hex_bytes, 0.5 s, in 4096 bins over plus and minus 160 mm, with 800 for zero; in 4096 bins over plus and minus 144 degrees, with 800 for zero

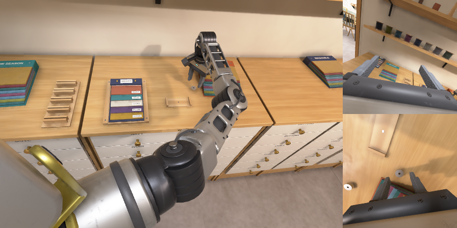R 174 568 651, -1 100 -1, -70 0 71, 52. L -523 171 131, -31 7 95, 94 -14 32, 110. Base. Camera 622, 9 78 62, 99 -11 0

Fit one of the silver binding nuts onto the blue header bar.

7E97F07FD7FF7FF834873800800800800800800000800800800
